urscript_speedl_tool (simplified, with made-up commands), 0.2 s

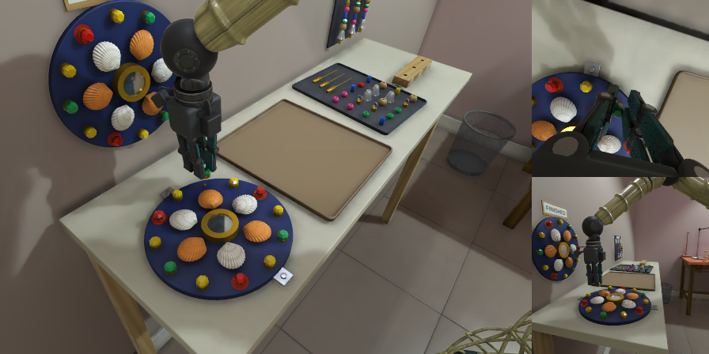R -103 460 521, 0 100 0, 64 0 77, 18. Base. Camera 523, 4 69 73, 100 -6 0

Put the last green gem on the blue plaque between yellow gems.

speedl(in_tool([0.006, -0.013, 0.050, 0.00, 0.00, 0.00]), a=5)
rq_move(255)
set_base([0.000, 0.000, 0.00])
